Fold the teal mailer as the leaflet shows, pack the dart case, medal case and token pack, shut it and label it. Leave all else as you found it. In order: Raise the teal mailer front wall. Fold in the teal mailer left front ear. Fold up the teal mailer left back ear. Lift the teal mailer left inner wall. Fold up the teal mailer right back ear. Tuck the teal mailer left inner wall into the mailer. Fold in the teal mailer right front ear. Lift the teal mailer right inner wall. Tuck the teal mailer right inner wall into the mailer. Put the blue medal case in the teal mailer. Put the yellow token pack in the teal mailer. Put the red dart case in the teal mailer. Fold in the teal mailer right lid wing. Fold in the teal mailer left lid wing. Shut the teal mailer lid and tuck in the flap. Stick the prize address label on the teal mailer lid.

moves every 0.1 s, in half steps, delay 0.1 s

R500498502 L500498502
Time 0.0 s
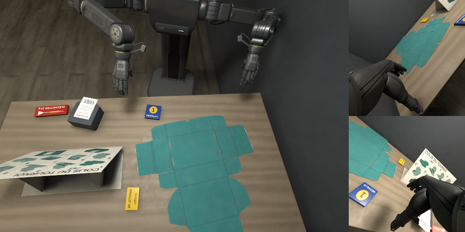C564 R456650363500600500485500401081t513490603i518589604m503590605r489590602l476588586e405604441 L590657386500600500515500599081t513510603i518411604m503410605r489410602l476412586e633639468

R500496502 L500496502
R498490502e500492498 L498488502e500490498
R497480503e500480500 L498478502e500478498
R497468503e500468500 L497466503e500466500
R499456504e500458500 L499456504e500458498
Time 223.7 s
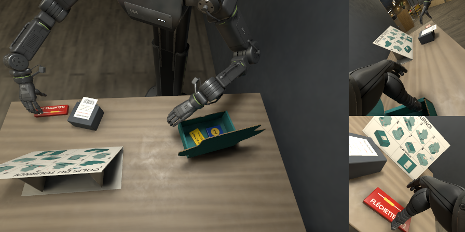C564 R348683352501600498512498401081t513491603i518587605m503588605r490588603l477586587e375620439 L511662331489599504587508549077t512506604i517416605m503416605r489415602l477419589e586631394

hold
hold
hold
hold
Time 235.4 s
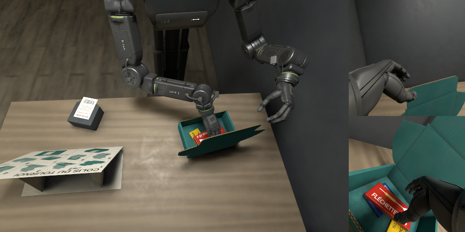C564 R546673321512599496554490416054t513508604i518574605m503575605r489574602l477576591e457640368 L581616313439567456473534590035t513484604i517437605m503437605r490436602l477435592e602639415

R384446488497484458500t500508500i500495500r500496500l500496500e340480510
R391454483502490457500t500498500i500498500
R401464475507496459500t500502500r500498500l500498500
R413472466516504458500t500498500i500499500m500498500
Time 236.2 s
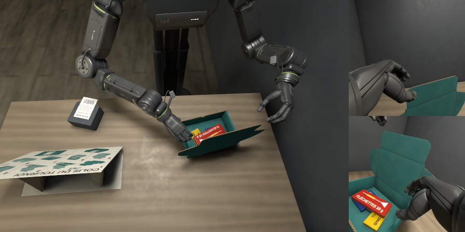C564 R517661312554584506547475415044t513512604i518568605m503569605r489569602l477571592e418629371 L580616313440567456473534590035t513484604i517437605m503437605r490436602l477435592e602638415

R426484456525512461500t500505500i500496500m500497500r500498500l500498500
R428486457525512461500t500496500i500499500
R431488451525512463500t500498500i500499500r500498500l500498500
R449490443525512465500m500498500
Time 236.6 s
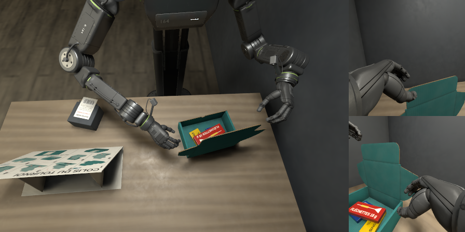C564 R504658304574566514535480408039t513515604i518565605m503567605r489567602l477568592e410620369 L580616313440567456473534590035t513484604i517437605m503437605r490436602l477435592e602638415

R476494433526508465500t500501500i500498500m500497500r500497500l500498500
R516500420530504468500t500504500m500499500l500498500
R542504415529500474500t500510499i500494499m500499500
R541502440520498484500t500502500i500498500m500499500
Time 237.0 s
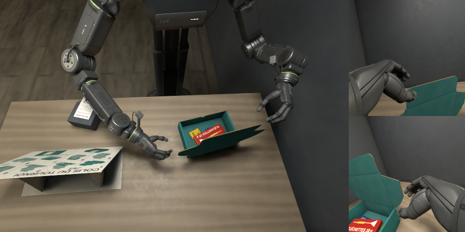C564 R503658290586548521529490405033t513518604i518563605m503565605r489564602l477566592e420626365 L580616313440567456473534590035t513484604i517437605m503437605r490436602l477435592e602638415

R525500471t500497500i500501500
hold
hold
hold
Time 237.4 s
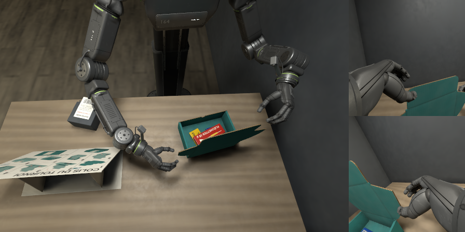C564 R507658286587544523529493405035t513515604i518563605m503564605r489564602l477566592e426627362 L580616313440567456473534590035t513484604i517437605m503437605r490436602l477435592e602639415

hold
hold
hold
R502498502
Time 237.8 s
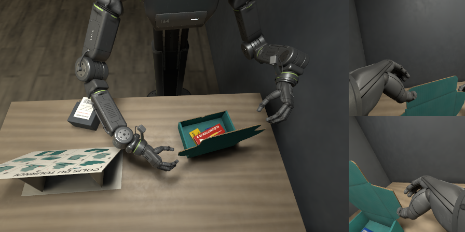C564 R507658286587544523529493405036t513515604i518564605m503564605r489564602l477566592e426627362 L580616313440567457473534590035t513484604i517437605m503437605r490436602l477435592e602638415

hold
hold
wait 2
Re494488490
Re487478485
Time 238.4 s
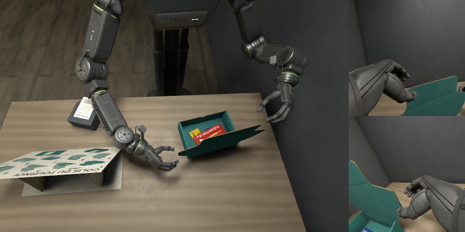C564 R507658286587544523529493405036t513515604i518564605m503564605r489564602l477566592e426627362 L580616313440567456473534590035t513484604i517437605m503437605r490436602l477435592e602639415

R500498502e486474482
Re491482488
hold
hold
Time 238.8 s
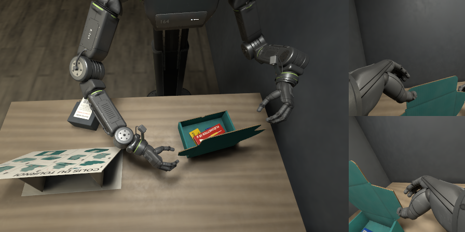C564 R507658286587544523529493405036t513515604i518564605m503564605r489564602l477566592e423623359 L580616313440567456473534590035t513484604i517437605m503437605r490436602l477435592e602639415

hold
R518514512500502498500t500502500i500498500m500498500r500498500l500497500 L473522484500502500500t500498500i500502500m500502500r500503500l500502500
R539528519500504498500t500504500m500499500r500494500l500494500 L447546463t500496500m500501500r500506500l500506500e454520475
R562540524t501514498i500493499m500497500 L431562451t501486497i500507499m500503499
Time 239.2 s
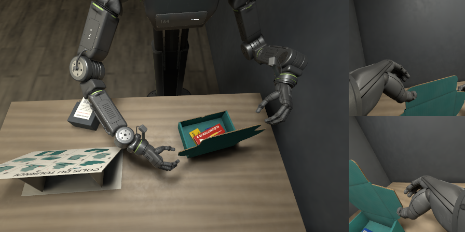C564 R510660288587543522528493404033t513516604i518562605m503562605r489562602l477563592e425625360 L577620311439567457473534590032t513483604i517438605m503438605r490438602l477437592e599640413

R571540522t500504500i500496500m500496500r500497500 L435560454t500496500i500504500m500504500l500503500
R553528518t499500500i500499500m500499500r500499500 L455542471t500493499i500504500m500503500l500501500
Rt500509498i500494499m500496499 Lt501485496i500509498m500505499
Rt500499500i500499500m500498500 Lt500502500i501500500m500500501
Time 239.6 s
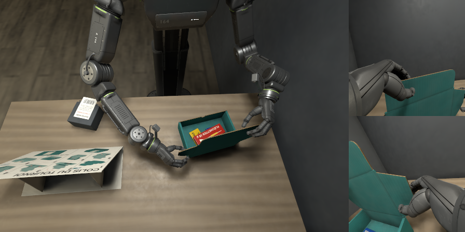C564 R519665290587543522527493404024t513523604i518558605m503560605r489558602l477560592e431628360 L568628304439567457474534590017t513472603i517445605m503442605r490442602l477440592e592643410

R501498504t500504500i500498500m500499500r500496500l500496500 Lt500496499i500503499m500502499r500506500l500506500
Rt501510497i500494498m500496499r500494500l500495500 Lt501490497i500506499m500505499r500507500l500507500
Rt500501501i500497500m500496500r500496500 L500500502t502477490i499514496m500509497
Rt500500502i500498501r500495500l500495500 Lt499507502i500497501m500500501l500502500
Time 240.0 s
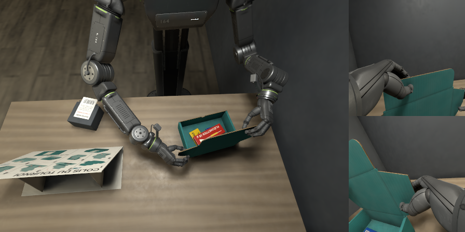C564 R519665291587543522527493404011t513530603i518552604m504555604r489554602l477555592e431629360 L568628304439567457474534590000t514462600i517450604m503449603r490448602l477447592e591643410

Rt499497502i500500501m500497501r500495500l500495500 Lm500502502r500506500l500505500
Rt500502501i500497501m500496501r500495500l500495500 Lm500501502l500505500
Rt500505500i500496500m500496500r500495500l500495500 Lm500504501r500506500l500505500
Ri500496500m500495500r500495500l500495500 Lt500502501i500498501m500505500r500506499l500506500
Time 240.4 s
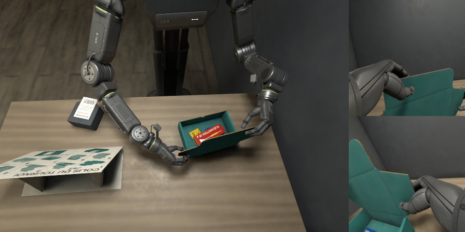C564 R519665291587543522527493404009t513530605i518551606m504551605r489548602l477550592e431629360 L568628304439567457474534590015t513475604i517445605m503449605r490454603l477451592e591643410

Rt500505500i500494500m500495500r500495500l500495500 Lt500501501m500505500l500505500
Rt500505500i500495500m500495500r500495500l500495500 Li500499500m500506499
Rt500505500i500495500m500495500r500497500l500497500 Lm500506500r500501500
Rt500500499i500497500m500495500r500499500 Lt501490498i500506499m500502499r500498500l500498500
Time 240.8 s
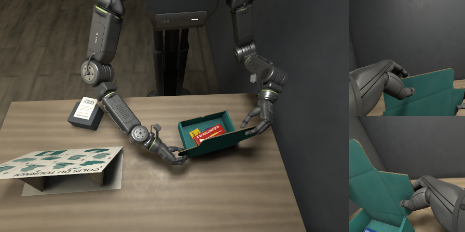C564 R519665291587543522527493404000t513533606i518546606m503545606r489544603l477544592e431629360 L568628304439567457474534590013t512476605i517444605m503456605r489458602l477456592e591643410

Rt501514494i499493497m500498498r501497499l500498500 Lt502478492i500513496m500504497
Rt503526488i499487494m500496497r501496498 Lt504468485i499518494m501507495l500499500
Rt504533481i499483491m500494495r501495498 Li499514495r500500501
Rt504531482 Lt502479489m501510495r500501500
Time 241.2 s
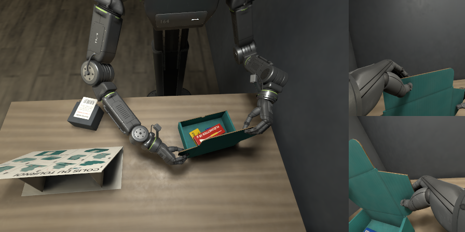C564 R519665291587543522527493404000t513535604i517545605m503545604r490543603l477542592e431629360 L568628304439567457474534590000t514463601i517452604m504456605r489456602l477455592e591643410

R499498504500502500500t504531483m501493496r501495497l500499500 Li500513495m500511494l500501500
R498498508500516500500t504530483i500482491r501494497 Lm500512494r500502500l500502500
R498498516502530500500 Lt502479489i500514494m501512494
R499498522500540500500r501495497 Lr500502500
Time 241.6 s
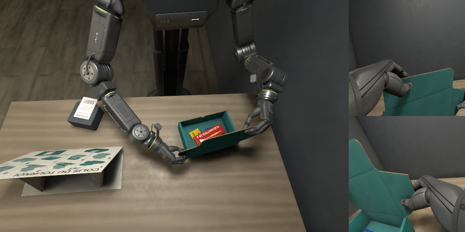C564 R519665291589544515520493402000t513535604i516545605m504545604r490543602l477541592e428628361 L568628304439567457474534590000t514464602i517453604m506456605r489457602l477456592e591643410

R500496527500542500500e459440466
R500496527500542498500e475438457
R502500527500544500500e492454465 Lt501477488i500512495m498512493
R504502526502544500500
